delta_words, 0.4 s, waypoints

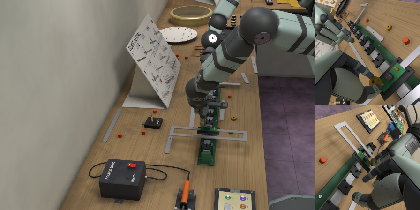R 159 717 1258, 0 100 1, -20 1 -98, 13, tips 12 21 104, 12 58 105, 5 37 62, -9 34 55. L 120 748 1145, 0 100 0, -17 0 -98, 7, tips 13 -26 104, 13 -53 106, 6 -37 52, -9 -37 47. Base. Camera 1638, -2 51 86, 100 5 0

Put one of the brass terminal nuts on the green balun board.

R open 1t500500500i500500500m500500500r500500500 L right 1 down 7 near 1 close 7t501492498i501508498m500500500r500500500 B500500500
